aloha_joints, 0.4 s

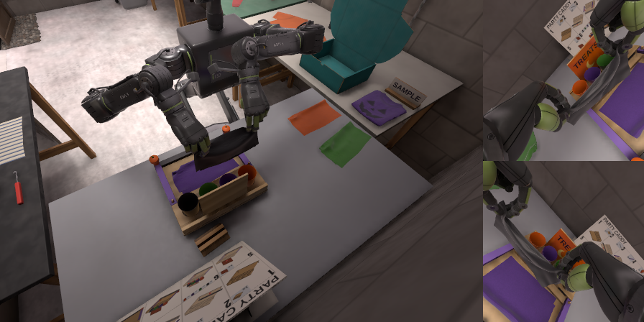R joints 91 68 -58 110 82 -85 25, 472 -306 192, 7 -1 -100, 96 26 6, 0, tips 16 43 122, 23 57 125, 6 56 124, -10 43 56, -22 42 51. L joints 111 2 -82 89 72 -86 71, 469 -123 192, 7 0 -100, -96 28 -6, 0, tips 17 -44 121, 23 -58 124, 6 -58 124, -10 -43 56, -22 -42 51. Torso joints 238. Base. Camera 874 -416 725, -47 30 -83, 53 85 1
[1.934, 0.039, -1.439, 1.545, 1.253, -1.503, 1.237, 0.00, 0.017, -0.044, 0.121, 0.023, -0.058, 0.124, 0.006, -0.058, 0.124, -0.010, -0.043, 0.056, -0.022, -0.042, 0.051, 1.589, 1.195, -1.011, 1.927, 1.437, -1.484, 0.443, 0.00, 0.016, 0.043, 0.122, 0.023, 0.057, 0.125, 0.006, 0.056, 0.124, -0.010, 0.043, 0.056, -0.022, 0.042, 0.051, 0.238, 0.000, 0.000, 0.000]

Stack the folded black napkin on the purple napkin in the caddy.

[1.974, -0.115, -1.516, 1.335, 1.290, -1.405, 1.207, 0.00, 0.017, -0.049, 0.119, 0.023, -0.055, 0.123, 0.006, -0.056, 0.122, -0.011, -0.043, 0.056, -0.021, -0.041, 0.052, 1.555, 1.253, -1.005, 1.808, 1.463, -1.434, 0.278, 0.00, 0.016, 0.051, 0.119, 0.022, 0.051, 0.123, 0.006, 0.053, 0.122, -0.010, 0.043, 0.056, -0.022, 0.042, 0.051, 0.238, 0.000, 0.000, 0.000]
